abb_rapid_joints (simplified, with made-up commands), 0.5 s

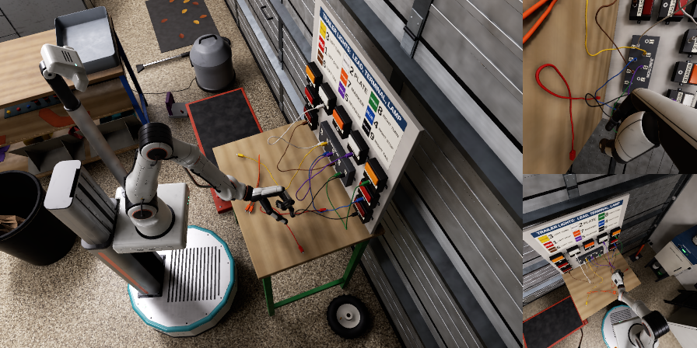R joints -10 18 141 38 -54 -64, 622 -12 106, 56 -65 -52, 76 65 1, 8, tips 21 45 177, 22 87 179, 9 62 106, -14 57 94, -30 55 85. Torso joints 578. Base. Camera 557 -707 1564, -2 53 -85, 100 -5 -5
MoveAbsJ [-10.4,18.4,141.1,37.9,-54.4,-64.1], v10, fine, tool0;
g_MoveTo 8.2;
Set_thumb [21.0,45.1,176.8];
Set_index [22.0,87.4,178.5];
Set_middle [8.8,61.8,105.5];
Set_ring [-13.9,57.0,93.5];
Set_little [-29.9,55.4,84.6];
Set_torso [578.1];
Set_base [0.0,0.0,0.0];

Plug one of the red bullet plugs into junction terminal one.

MoveAbsJ [-4.6,27.7,131.7,47.6,-56.7,-67.6], v200, fine, tool0;
Set_thumb [21.0,44.9,176.8];
Set_index [21.8,87.4,178.6];
Set_middle [8.8,61.9,105.1];
Set_ring [-14.6,56.7,92.9];
Set_little [-30.2,55.3,84.0];
Set_base [0.1,0.0,0.0];
